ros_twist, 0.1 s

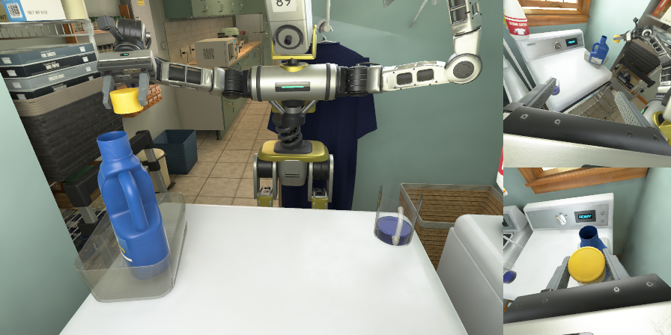R 591 -324 1311, 80 23 -56, 27 -96 0, 57. L 271 285 1463, 62 -63 -47, -71 -70 0, 110. Camera 1144 30 1453, -87 -16 -46, -15 99 -5

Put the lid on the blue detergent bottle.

right_twist: {linear: {x: 0.143, y: 0.024, z: 0.005}, angular: {x: 0.11, y: -0.20, z: 0.61}}
right_gripper: {position: 0.047}
left_twist: {linear: {x: 0.000, y: 0.000, z: 0.000}, angular: {x: 0.00, y: 0.00, z: 0.00}}
left_gripper: {position: 0.110}
